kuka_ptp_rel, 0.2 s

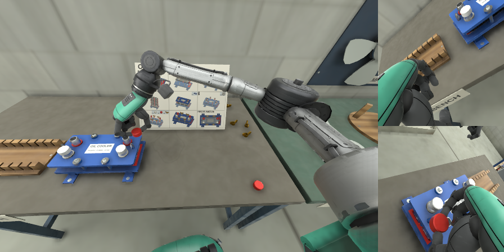R joints 93 23 -79 86 111 -73 -47, 456 62 990, 0 -1 -100, -30 95 -1, 15, tips 17 24 108, 18 63 109, 7 45 63, -10 43 56, -22 42 51. L joints -22 38 65 131 76 -96 -15, 301 463 979, 0 0 -100, -99 17 0, 27, tips 16 -18 107, 16 -76 108, 7 -43 74, -10 -40 66, -22 -39 60. Torso joints 240. Base. Head -15 36. Camera 141 -22 1297, 70 -21 -68, -26 -97 3

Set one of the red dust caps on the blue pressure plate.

R: PTP_REL {A1 0.68, A2 -6.91, A3 -0.53, A4 -8.71, A5 0.06, A6 -0.24, A7 -1.92}
R: GRIP(0.2)
L: PTP_REL {A1 -0.01, A2 -0.03, A3 0.01, A4 0.05, A5 -0.01, A6 -0.01, A7 0.00}
L: GRIP(27.6)
